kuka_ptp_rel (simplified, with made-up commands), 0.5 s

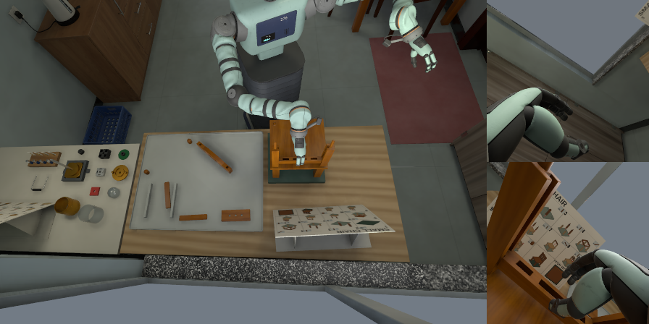R joints 74 25 -43 66 61 -107 99, 660 -113 1039, 4 1 -100, 92 -39 4, 35, tips 13 16 104, 18 63 105, 3 63 105. L joints 30 90 -12 116 66 -76 73, 519 441 1163, 38 24 -89, -89 -16 -42, 43, tips 12 -11 105, 17 -67 106, 4 -67 106. Torso joints 294. Base. Camera 1004 -351 2007, -39 1 -92, 31 94 -12

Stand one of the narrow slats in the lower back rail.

R: PTP_REL {A1 2.25, A2 0.27, A3 1.94, A4 -0.20, A5 2.40, A6 -3.42, A7 0.19}
R: GRIP(43.9)
R: SET_thumb({thumb_x 0.2, thumb_y -5.1, thumb_z 0.0})
R: SET_index({index_x 0.0, index_y 4.0, index_z 0.0})
R: SET_middle({middle_x 0.0, middle_y 4.9, middle_z 0.0})
L: PTP_REL {A1 -0.09, A2 0.06, A3 0.06, A4 0.03, A5 0.00, A6 0.06, A7 0.02}
